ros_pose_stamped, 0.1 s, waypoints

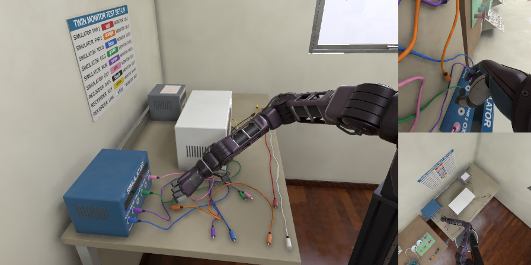R 336 -564 54, 36 -67 -65, 88 47 0, 10, tips 14 23 89, 15 56 90, 6 37 62, -8 34 55, -18 33 49. Base. Camera 691 15 666, -54 -68 -49, -77 64 -4
pose: {position: {x: 0.3357, y: -0.5643, z: 0.0541}, orientation: {x: 0.467, y: 0.779, z: -0.214, w: 0.359}}
gripper: {position: 0.0102}
thumb: {thumb_x: 0.0144, thumb_y: 0.0233, thumb_z: 0.0892}
index: {index_x: 0.0147, index_y: 0.0558, index_z: 0.0901}
middle: {middle_x: 0.0056, middle_y: 0.0365, middle_z: 0.0618}
ring: {ring_x: -0.0085, ring_y: 0.0340, ring_z: 0.0548}
little: {little_x: -0.0178, little_y: 0.0329, little_z: 0.0495}
base: {forward: 0.0000, left: 0.0000, turn_left: 0.000}

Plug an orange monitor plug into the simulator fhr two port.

pose: {position: {x: 0.3460, y: -0.5598, z: 0.0241}, orientation: {x: 0.359, y: 0.836, z: -0.166, w: 0.381}}
gripper: {position: 0.0036}
thumb: {thumb_x: 0.0146, thumb_y: 0.0256, thumb_z: 0.0887}
index: {index_x: 0.0153, index_y: 0.0513, index_z: 0.0891}
middle: {middle_x: 0.0056, middle_y: 0.0361, middle_z: 0.0616}
ring: {ring_x: -0.0085, ring_y: 0.0336, ring_z: 0.0545}
little: {little_x: -0.0174, little_y: 0.0333, little_z: 0.0500}
base: {forward: 0.0003, left: -0.0002, turn_left: -0.001}
